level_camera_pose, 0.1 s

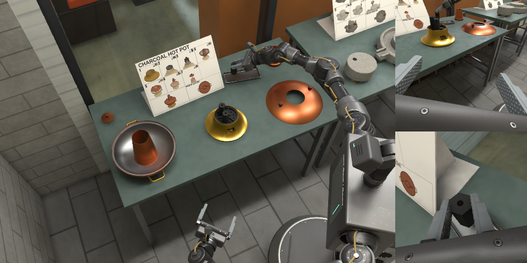R 132 1511 1433, -79 56 26, 31 0 95, 28. L 22 1417 558, 34 20 92, 91 18 -38, 110. Base. Camera 1623, -4 83 55, 100 4 0
R533878608421556526531500595028 L506854389534520592591518462110 B500500500

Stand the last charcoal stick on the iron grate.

R533874608421556525531500595000
